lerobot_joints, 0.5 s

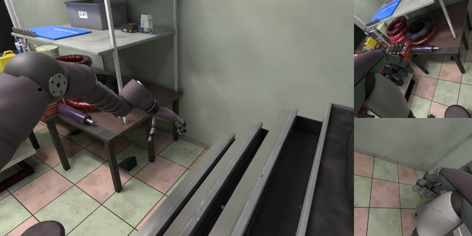R joints 18 49 -15 75 -63 36 94, 656 -626 104, 0 0 -100, 26 -97 0, 114, tips 15 -25 137, 21 109 141, 4 109 141, -13 110 136, -28 107 120. L joints -89 47 -70 81 10 55 26, 560 -73 473, 0 0 -100, -100 0 0, 114, tips 15 24 137, 21 -109 141, 4 -109 141, -13 -110 136, -28 -111 118. Torso joints 433. Camera -87 -544 648, 84 -15 -53, -18 -98 -1
{"right_j1.pos": 18.5, "right_j2.pos": 48.8, "right_j3.pos": -15.2, "right_j4.pos": 75.2, "right_j5.pos": -62.7, "right_j6.pos": 36.2, "right_j7.pos": 94.3, "right_grip.pos": 100, "right_thumb_x.pos": 15.1, "right_thumb_y.pos": -24.6, "right_thumb_z.pos": 137.3, "right_index_x.pos": 21.0, "right_index_y.pos": 109.3, "right_index_z.pos": 140.6, "right_middle_x.pos": 4.0, "right_middle_y.pos": 109.5, "right_middle_z.pos": 140.5, "right_ring_x.pos": -12.5, "right_ring_y.pos": 110.0, "right_ring_z.pos": 135.9, "right_little_x.pos": -27.9, "right_little_y.pos": 106.9, "right_little_z.pos": 120.3, "left_j1.pos": -88.8, "left_j2.pos": 46.9, "left_j3.pos": -70.3, "left_j4.pos": 80.6, "left_j5.pos": 9.9, "left_j6.pos": 55.1, "left_j7.pos": 25.5, "left_grip.pos": 100, "left_thumb_x.pos": 15.0, "left_thumb_y.pos": 24.4, "left_thumb_z.pos": 137.4, "left_index_x.pos": 21.1, "left_index_y.pos": -109.2, "left_index_z.pos": 140.6, "left_middle_x.pos": 4.0, "left_middle_y.pos": -109.3, "left_middle_z.pos": 140.5, "left_ring_x.pos": -12.5, "left_ring_y.pos": -110.0, "left_ring_z.pos": 135.9, "left_little_x.pos": -28.1, "left_little_y.pos": -111.1, "left_little_z.pos": 118.1, "t1.pos": 433.3}

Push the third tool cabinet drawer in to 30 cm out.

{"done": true}
